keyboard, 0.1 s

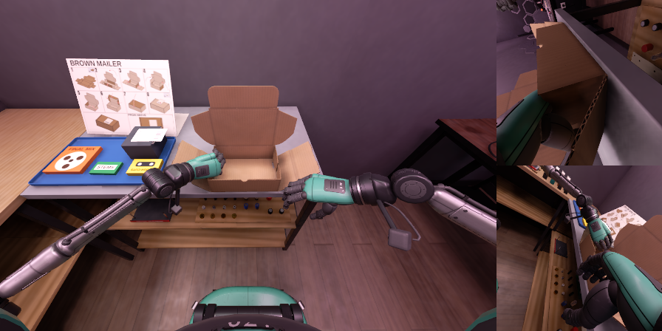R 137 404 199, -24 97 6, -91 -25 33, 60, tips 15 9 124, 21 84 126, 4 84 125, -13 85 122, -27 87 109. L -122 442 406, -1 46 89, -100 -1 -1, 0, tips 15 -38 123, 21 -50 124, 4 -51 124, -12 -51 122, -28 -50 110. Base. Head 0 41. Camera 1284, 0 75 66, 100 0 0

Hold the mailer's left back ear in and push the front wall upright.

R> d22 r1 w8 i1 j2 L> w1
